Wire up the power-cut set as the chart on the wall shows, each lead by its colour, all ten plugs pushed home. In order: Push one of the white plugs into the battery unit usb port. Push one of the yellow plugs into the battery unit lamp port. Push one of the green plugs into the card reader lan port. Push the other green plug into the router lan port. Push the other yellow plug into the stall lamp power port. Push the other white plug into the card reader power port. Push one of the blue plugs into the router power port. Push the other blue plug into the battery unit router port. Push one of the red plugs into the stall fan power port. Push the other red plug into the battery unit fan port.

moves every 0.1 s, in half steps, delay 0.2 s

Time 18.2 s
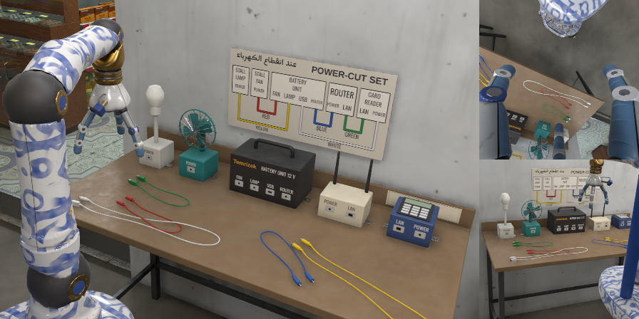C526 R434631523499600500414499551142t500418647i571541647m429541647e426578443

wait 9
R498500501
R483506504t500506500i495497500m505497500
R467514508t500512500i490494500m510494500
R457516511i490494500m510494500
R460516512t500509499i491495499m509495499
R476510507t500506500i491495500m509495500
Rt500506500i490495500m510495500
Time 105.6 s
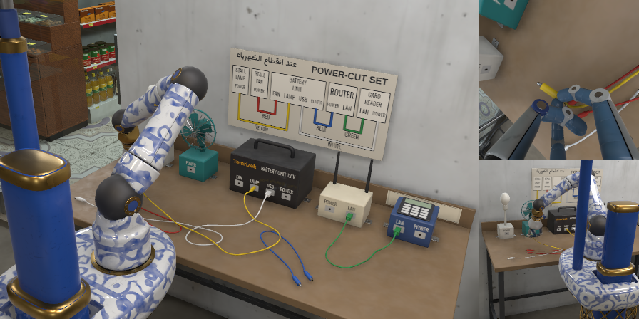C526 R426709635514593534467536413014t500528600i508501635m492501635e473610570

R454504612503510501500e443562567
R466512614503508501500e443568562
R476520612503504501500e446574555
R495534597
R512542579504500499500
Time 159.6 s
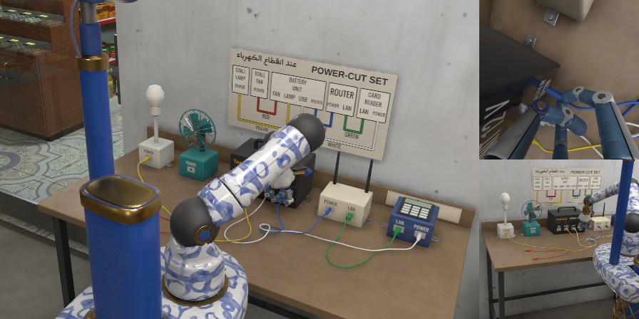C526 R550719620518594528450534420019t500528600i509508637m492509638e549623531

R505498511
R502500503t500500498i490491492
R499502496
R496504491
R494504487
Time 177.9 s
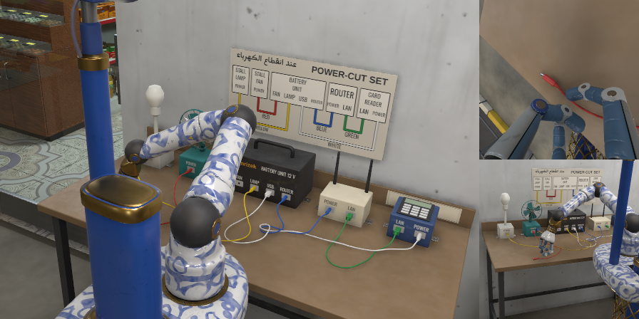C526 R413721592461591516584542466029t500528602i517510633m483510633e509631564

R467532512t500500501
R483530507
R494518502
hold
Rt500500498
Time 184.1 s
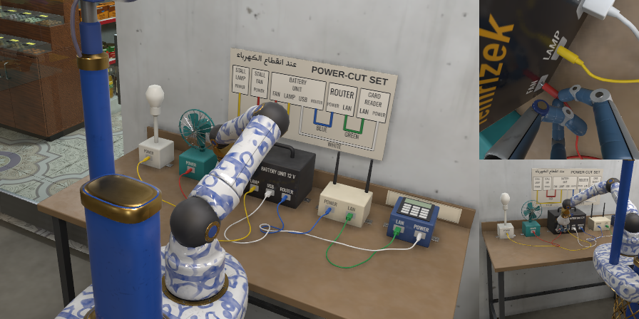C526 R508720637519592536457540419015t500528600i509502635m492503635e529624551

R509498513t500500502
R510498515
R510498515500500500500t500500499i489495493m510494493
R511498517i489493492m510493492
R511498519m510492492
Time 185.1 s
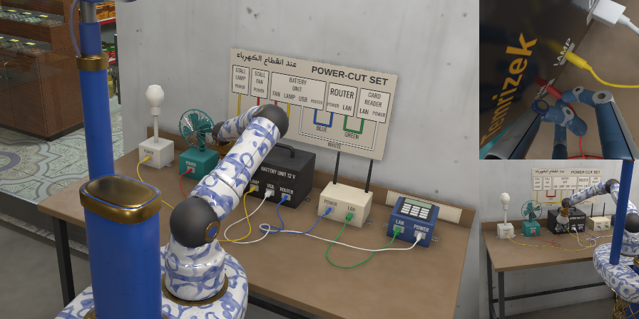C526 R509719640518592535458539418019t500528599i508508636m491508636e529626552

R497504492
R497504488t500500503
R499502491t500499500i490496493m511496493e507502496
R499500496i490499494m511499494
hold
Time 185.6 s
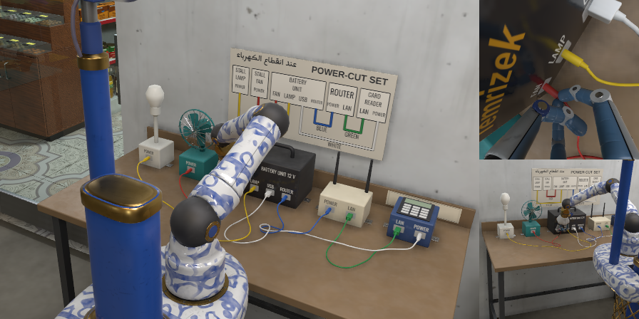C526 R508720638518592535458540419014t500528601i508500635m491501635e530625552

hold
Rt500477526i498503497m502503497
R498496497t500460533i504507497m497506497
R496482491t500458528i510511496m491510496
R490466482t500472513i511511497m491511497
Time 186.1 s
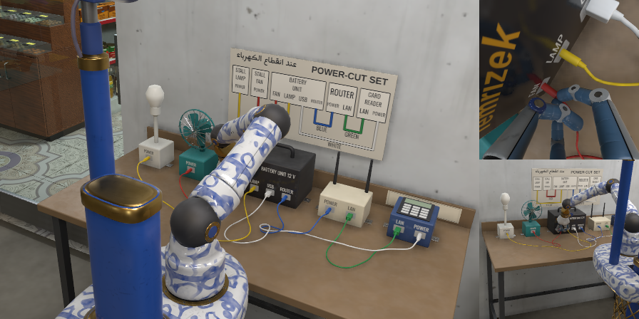C526 R508720638518592535458540419002t500504623i511504634m489504633e530625551

R484456470t500480507i505505499m495505499
R478458450498504501500t500487502i501500501m498501501
R483460422498514501500t500496500m500498502
R498466405500524500500t500501499
R526472403500534500500
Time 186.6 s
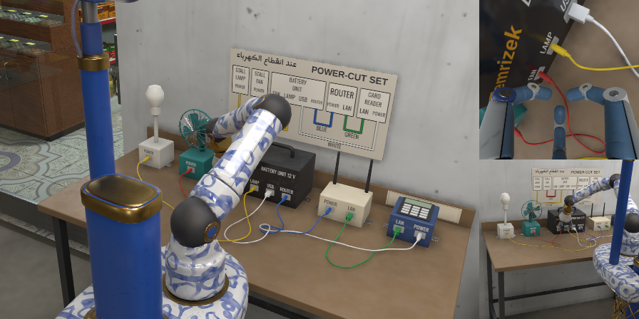C526 R505709624521591535452541422025t500478633i517510632m483510632e529613543

R554474408497542499500e500448440
R569476417497548499500t500501500e502458443
R574478424499550498500e497462446
R575480425499550498500e494464448
R578480426499550498500e494468448
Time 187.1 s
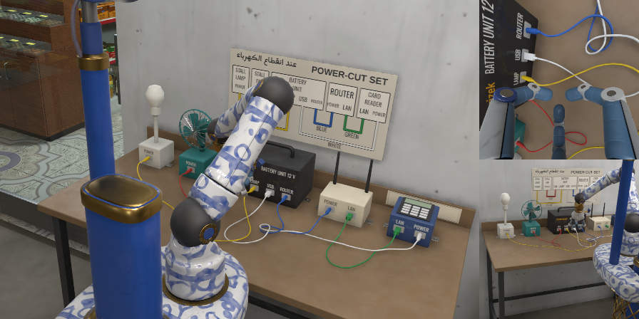C526 R518703603532591526429541444022t500481632i516510632m483510633e528599527

R579478425499546498500e493470447
R577478424499540498500e492472445
R571480430499530498500
R562482441497522499500
R548486453497512499500
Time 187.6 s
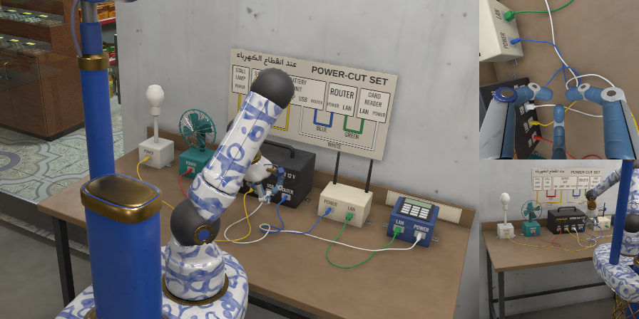C526 R540698582540591512413542475022t500481632i516510632m483510633e526591513

R535490466500506500500
R519494482
R507498493
hold
R500500500
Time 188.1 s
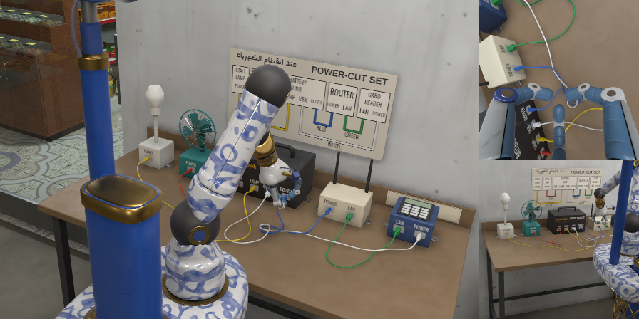C526 R546696576541591511412542479022t500481632i516510632m483510633e523588506

hold
hold
hold
hold
hold
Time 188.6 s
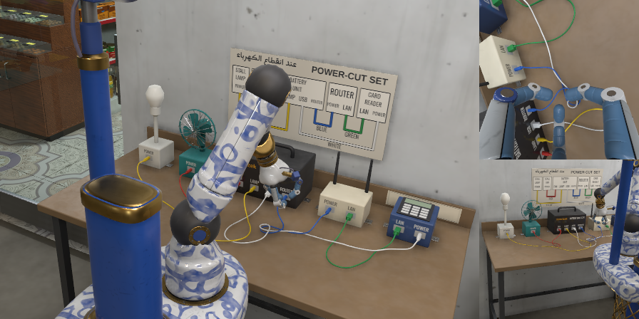C526 R546696576541591510412542479022t500481632i516510632m483510633e523588506

hold
hold
hold
hold
hold
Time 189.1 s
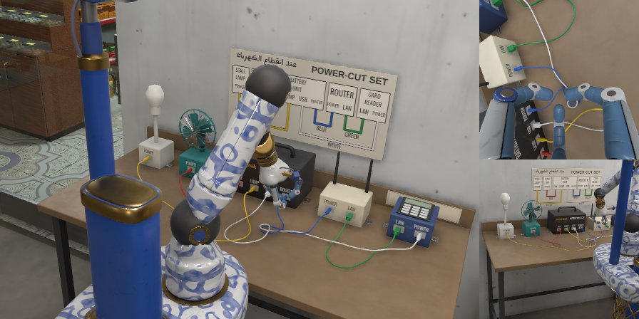C526 R546696576541591510412542479022t500481632i516510632m483510633e523588506

done
